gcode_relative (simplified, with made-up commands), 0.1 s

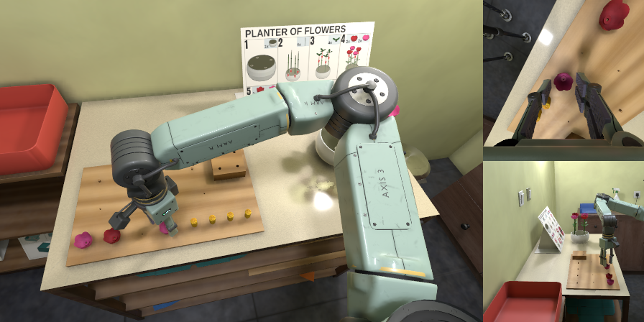R 442 372 56, 0 0 -100, 60 80 0, 43. Base. Camera 229 197 629, 59 3 -81, 13 -99 6

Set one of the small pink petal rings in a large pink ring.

G91 G1 X0.0 Y0.0 Z-2.8
